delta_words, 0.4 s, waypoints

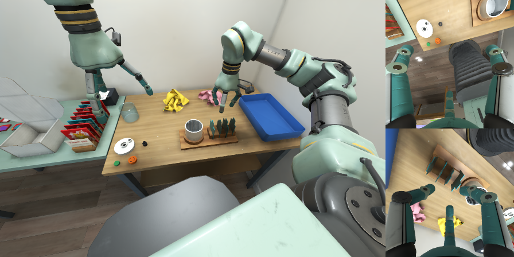R 130 348 449, 0 100 0, -98 0 -22, 52, tips 0 -41 147, 27 15 147, -27 15 147. L -201 204 297, 0 100 0, 91 0 40, 142, tips 0 82 147, 71 -41 147, -71 -41 147. Camera 554, 0 74 67, 100 0 0

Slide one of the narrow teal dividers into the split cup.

R down 25 cw 3 close 26t500519500i490495500m510495500 L right 0
